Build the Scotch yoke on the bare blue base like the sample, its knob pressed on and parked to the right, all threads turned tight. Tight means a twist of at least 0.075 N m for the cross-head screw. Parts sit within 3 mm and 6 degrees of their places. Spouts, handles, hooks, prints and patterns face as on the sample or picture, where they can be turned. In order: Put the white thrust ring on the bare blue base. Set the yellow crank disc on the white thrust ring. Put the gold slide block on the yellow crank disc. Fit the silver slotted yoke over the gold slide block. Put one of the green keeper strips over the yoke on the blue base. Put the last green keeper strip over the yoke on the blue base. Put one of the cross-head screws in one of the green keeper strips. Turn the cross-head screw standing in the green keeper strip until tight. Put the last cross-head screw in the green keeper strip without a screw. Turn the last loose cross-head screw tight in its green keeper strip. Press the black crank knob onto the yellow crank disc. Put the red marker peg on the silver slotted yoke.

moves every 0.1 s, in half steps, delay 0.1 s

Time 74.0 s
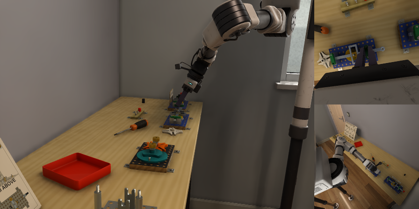C513 R524574563456589508519500598011e553488474

R500512500
R500508500
hold
hold
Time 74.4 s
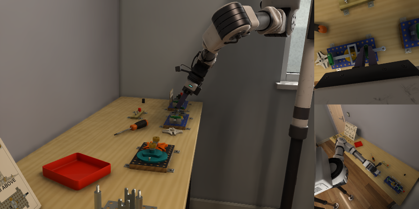C513 R524576563455589508519500598011e553490474

hold
R500504500
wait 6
R501500501
hold
hold
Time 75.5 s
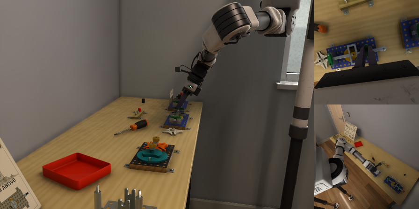C513 R524577563455589508519500598011e553490474

R501504501
R501510501
hold
hold
hold
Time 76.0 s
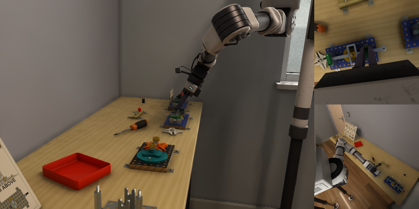C513 R524578563455589508519500598011e553491474

R503500503500500500518
hold
hold
hold
hold
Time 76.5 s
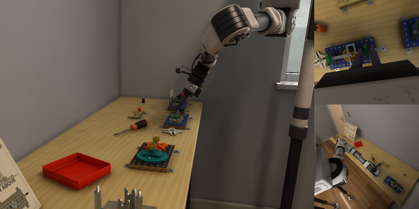C513 R525578563455589508519501598029e553491474

hold
R499500499
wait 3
R492488500
R480478500
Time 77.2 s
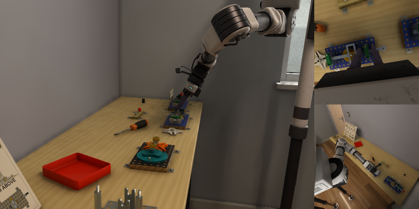C513 R525578563455589508519500598029e553491474

R449476498
R422482497500502500500e489466509
R401490496
R395496496501502499500
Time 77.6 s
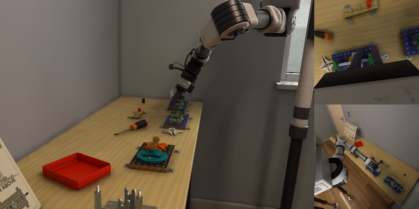C513 R515574563455589508519500598029e552486475

R392504496e476486524
R394510495500502500500
R398516496
R409520496501502501500
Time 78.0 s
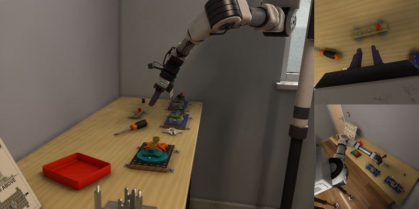C513 R493574562456589509520500598029e547483480

R433520497
R458516498
R479508499
hold
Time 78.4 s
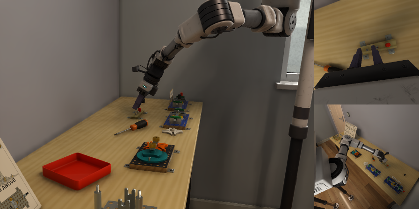C513 R478578562456589510521499598029e543486484

hold
hold
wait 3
R501512501
R503522500
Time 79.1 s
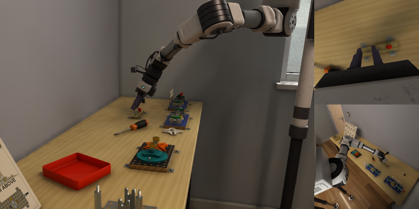C513 R477579562456589510521500598029e543486485

R503528500
R501522501e494510509
R501514501
hold
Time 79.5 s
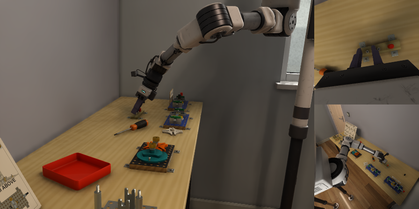C513 R477583562456589510521500598029e542489485

hold
hold
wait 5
R500500500500500500472
hold
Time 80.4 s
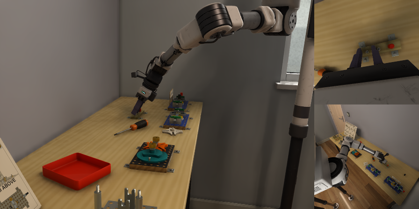C513 R477584562456589510521500598029e542489486

hold
hold
hold
hold
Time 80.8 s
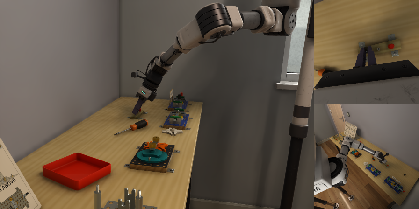C513 R477584562456589510521500598008e542489486

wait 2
R500482500
R503464497
R524452484500496500500
R546452470500490500500
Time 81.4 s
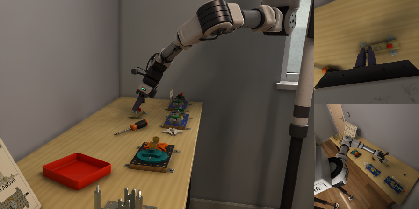C513 R478579561456589510521500598008e543487485

R567458454500484500500
R580466444499480499500e554472447
R588478438499478499500e559472448
R589484436500478500500
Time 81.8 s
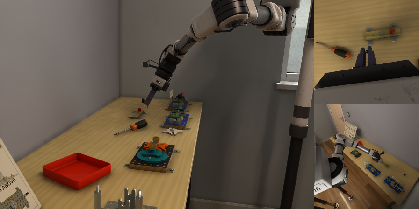C513 R493571551455589504509500600008e552481475

R591490438500478500500
R591496438500478500500
R585504441499478499500e566496461
R577510446499480499500
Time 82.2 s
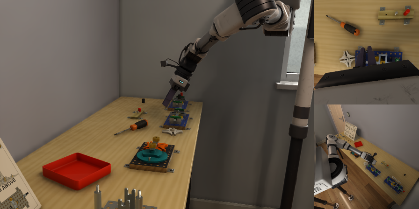C513 R511569538454589497493499600008e567478464

R559510459499486499500
R541508472500490500500
R520504486
hold
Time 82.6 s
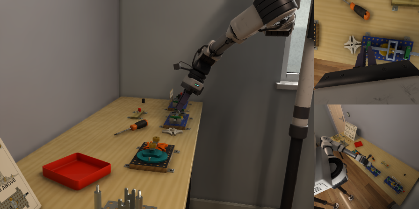C513 R522571530455589492483500599008e578479458

hold
hold
hold
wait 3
R500506500
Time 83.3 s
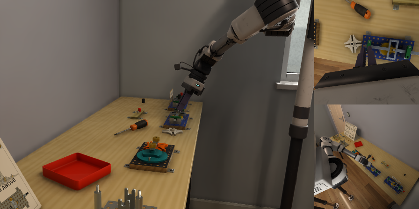C513 R523571530455589492483500599008e578479458

R499512501
R499514501
R497512500
R500508500
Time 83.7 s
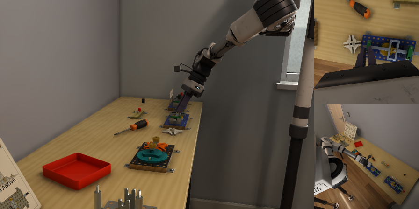C513 R522573530455589492483500599008e578481458

hold
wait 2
R500502500
R501504501
R501506501
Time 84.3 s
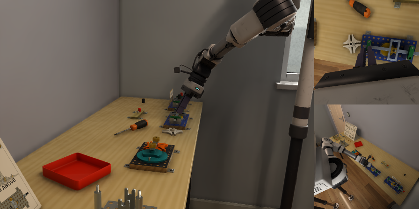C513 R522574530455589492483500599008e578482458

R500508500
hold
hold
hold
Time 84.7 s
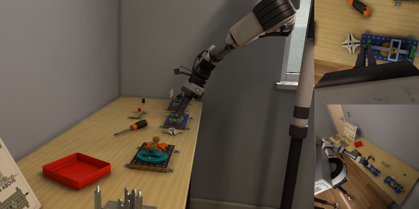C513 R522575530455589492483500599008e578483458

R500504500
R500508500
R500508500
hold
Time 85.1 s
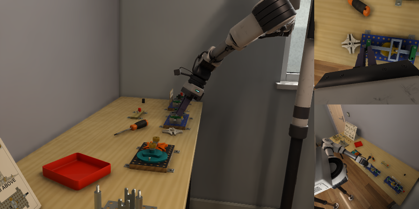C513 R522576530455589492483500599008e578484458

hold
R500502500500500500514
hold
hold
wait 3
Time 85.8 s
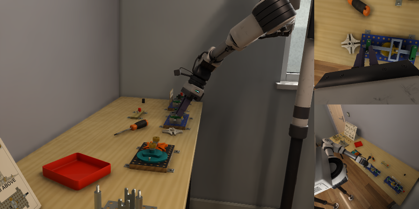C513 R522576530455589492483500599014e578484458

hold
hold
R503498500504474487500e479504507
R503498500510448476500
R504498501515432470500
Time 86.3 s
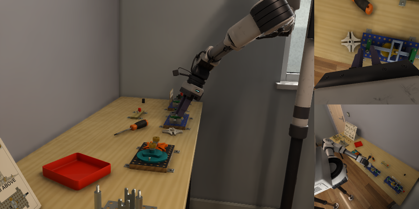C513 R523576530458590491477500597022e576484459

R506500500519426469500e485534510
R504500501525422468500
R503500500526422473500
R503500500525420480500
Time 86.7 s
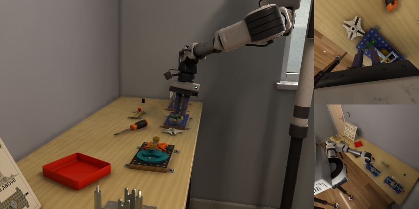C513 R523576530489599491426499567022e573491461

R503500500520418488500
R501500499511424494500
R500500500504436499500
R500502500500460500500
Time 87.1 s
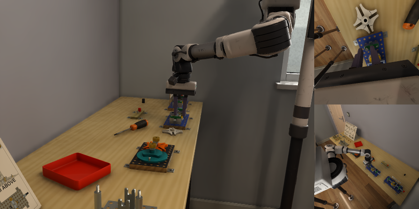C513 R524576530500600500402500517022e578499459

hold
hold
hold
hold
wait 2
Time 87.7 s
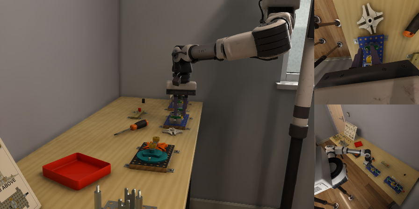C513 R524576530500600500400500506022e579501460

R501500501500484500495
R500502503500470500500
R500504503500470500500
R500506500500480500500
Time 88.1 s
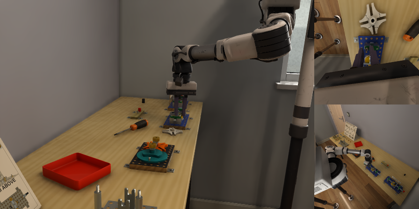C513 R524576531500600500400500492017e579502460

R500504500500490500500
hold
hold
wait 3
R500500500500502500483
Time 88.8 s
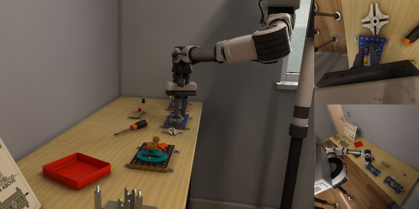C513 R524577531500600500401500486017e579504460

R500500500500504500500
R500500500500504500500
R500500500500504500500
R503502500500506500500
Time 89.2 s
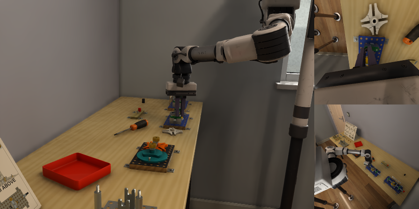C513 R524577531500600500401500488008e579504460

R503502500500512500500
R503502500500548500500
R503502500499590499500
R501502501499612499500
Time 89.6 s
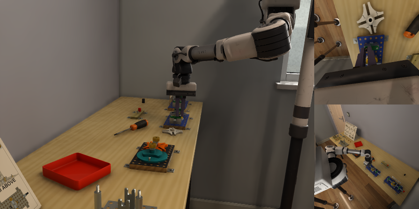C513 R524577531500600500401500512008e578502460

R501502501500616497500
R500502500500616497500
R500502500500614497500e485470504
R500502500499614499500
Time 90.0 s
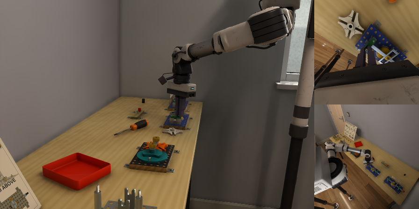C513 R524577531500600500442500582008e575493460

R500502500500614500500
R499502501500616497500
R500502503499616499500
R500502503500614500500
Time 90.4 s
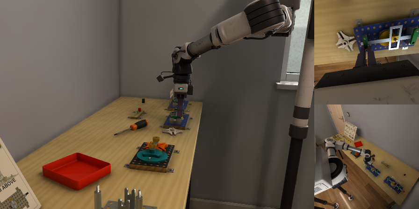C513 R524577530500600500521500598008e572486461

R500502503501614499500e490478507
R500500503500616497500
R500500503501616499500
R500500503501616499500
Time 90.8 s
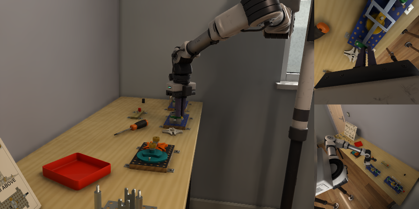C513 R524577530500600499586500551008e570480462

R501500504501616499500
R501500504501614499500
R501500504500614497500
R501500504500616497500
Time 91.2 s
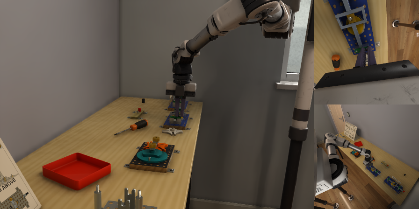C513 R524577530499600500596501471008e568474464

R501500504500616497500
R501500504500616497500
R501500504500614497500
R503500503500614497500
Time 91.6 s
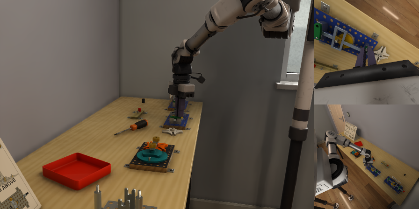C513 R524577530499600500543500410008e566469466

R503500503500616497500
R503500503499616499500
R503500503499608499500
R503500503499568499500
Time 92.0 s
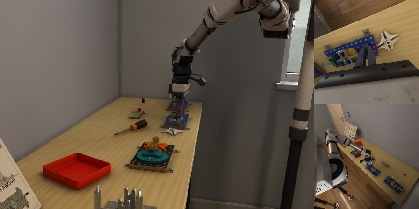C513 R524577531499600500463500407008e564466468

R503500503500526497500
hold
hold
R501500501500498500510
R501500501500496500507
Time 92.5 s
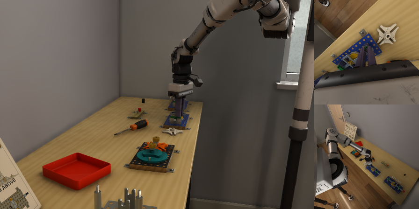C513 R524577531500600500444500417008e563464469

R501500501500494500500
R501500501500494500500
R500500500500494500500
R500500500500486500500
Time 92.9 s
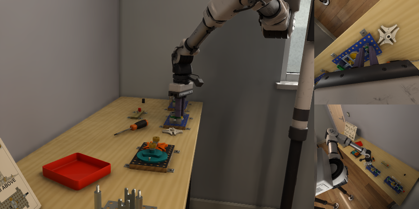C513 R524577531500600500446500416015e563464469

R500500500500452500500
R500500500500414500500
R500500500500392500500
R500500500501388501500
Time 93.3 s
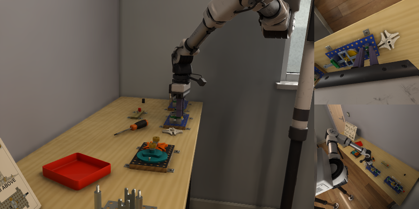C513 R524577531500600500477500403015e564465469

R500500500501386501500
R501500499500386500500
R499500499500388500500e510520487
R500500500499388501500
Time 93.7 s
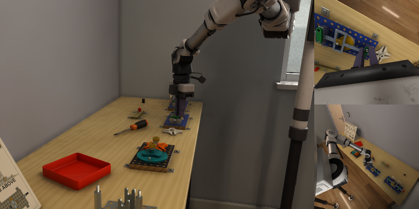C513 R524577531500600500555500417015e565468467

R500500500500388503500
R500500500501388501500
R500500500501388501500
R500500500500388500500
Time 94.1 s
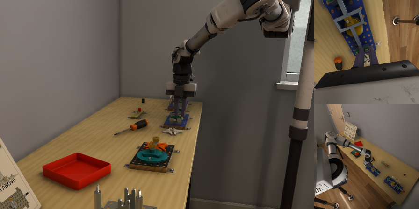C513 R524577531500600500596500472015e567472465

R500500500500388500500
R500500500500386500500
R500500500499386501500e510526490
R500502500499388501500
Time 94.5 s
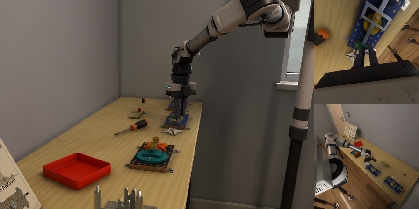C513 R524577531500600500581500559015e568476464

R500502500501388501500
R500500500501388501500
R500500500500388500500
R500500500499388501500
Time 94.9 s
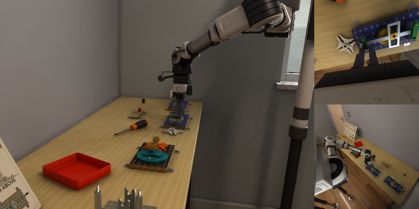C513 R524577531500600500512500599015e571482462

R500500500499386501500
R501500501500386500500
R500500500500388500500
R500500500499388501500
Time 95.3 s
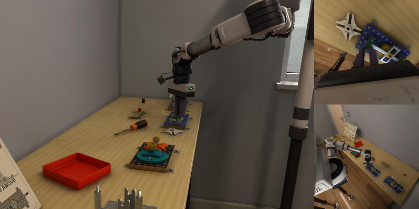C513 R524577531500600500436500577015e572487461

R500500500499388501500
R500500500501394501500
R500500500501432501500
R500500500500474500500
